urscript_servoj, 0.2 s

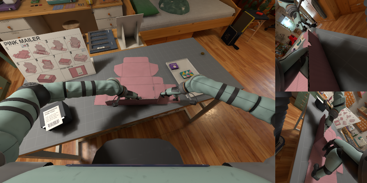R joints 36 58 -56 103 96 -52 -21, 404 -182 47, 0 0 -100, 31 95 0, 32, tips 13 9 91, 13 69 92, 5 36 63. L joints 56 37 -82 89 84 -38 -9, 408 31 1, 1 0 -100, -20 98 0, 32, tips 12 -9 91, 13 -69 91, 5 -37 62. Torso joints 348. Base. Head 0 55. Camera 80 -1 626, 55 0 -84, 0 -100 0
servoj([0.6265, 1.0148, -0.9722, 1.7907, 1.6716, -0.9099, -0.3615]) # right
rq_move(155) # right
set_thumb([0.013, 0.009, 0.091]) # right
set_index([0.013, 0.069, 0.092]) # right
set_middle([0.005, 0.036, 0.063]) # right
servoj([0.9695, 0.6534, -1.4301, 1.5614, 1.4627, -0.6599, -0.1563]) # left
rq_move(154) # left
set_thumb([0.012, -0.009, 0.091]) # left
set_index([0.013, -0.069, 0.091]) # left
set_middle([0.005, -0.037, 0.062]) # left
set_torso([0.348])
set_base([0.000, 0.000, 0.0000])
set_head([0.0017, 0.9586])

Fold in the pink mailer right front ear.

servoj([0.6329, 0.9506, -0.9711, 1.8103, 1.4411, -0.9061, -0.0471]) # right
set_thumb([0.012, 0.009, 0.090]) # right
set_index([0.012, 0.070, 0.092]) # right
servoj([0.9482, 0.6416, -1.4335, 1.5369, 1.4551, -0.6390, -0.1769]) # left
rq_move(153) # left
set_thumb([0.019, -0.009, 0.091]) # left
set_index([0.013, -0.069, 0.093]) # left
set_middle([0.006, -0.037, 0.063]) # left
set_base([0.000, 0.000, 0.0001])
